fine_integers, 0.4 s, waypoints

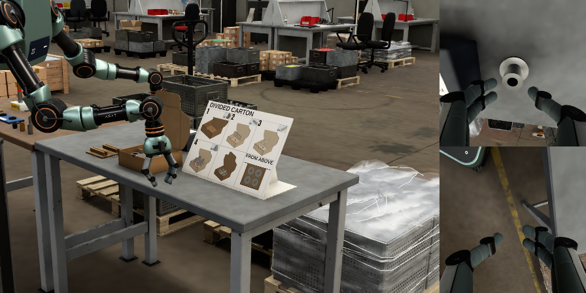R 561 -252 931, 12 -6 -99, 85 52 7, 29, tips 0 -24 145, 12 23 147, -12 23 147. L 501 614 898, 21 14 -97, -74 67 -6, 47, tips 0 32 145, 12 -32 147, -12 -32 146. Base. Camera 733 -1998 1548, 1 96 -28, 100 0 1
56125,-25173,93135,14826,26214,107,2947,0,-2379,14525,1152,2274,14653,-1151,2283,14662,50095,61406,89820,-11867,26343,605,4703,0,3217,14481,1151,-3202,14651,-1151,-3190,14633,0,0,0

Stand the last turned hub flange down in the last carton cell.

56129,-25185,93132,14828,26216,116,2966,0,-2457,14583,1152,2309,14662,-1151,2253,14654,50153,61432,86767,-11881,26376,487,4592,0,3234,14515,1152,-3117,14619,-1152,-3119,14601,0,3,-1
